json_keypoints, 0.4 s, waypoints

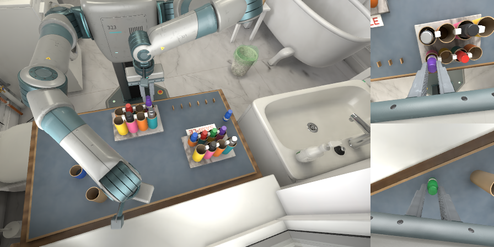R 796 -115 89, -1 0 -100, -55 -83 0, 30. L 439 16 146, 0 0 -100, -5 -100 0, 21. Base. Camera 901 -46 778, -42 24 -88, 32 94 11
{"right": {"points": [796.4, -114.8, 209.0, 809.5, -94.1, 88.9, 782.1, -135.6, 89.1]}, "left": {"points": [439.2, 16.1, 266.2, 437.9, -4.4, 146.2, 440.0, 36.1, 146.2]}, "base": [0.0, 0.0, 0.000]}

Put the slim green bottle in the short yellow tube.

{"right": {"points": [795.6, -115.1, 208.9, 803.8, -101.9, 88.9, 786.3, -128.4, 88.9]}, "left": {"points": [439.3, 16.9, 231.5, 438.2, 0.5, 111.6, 439.9, 32.6, 111.5]}}
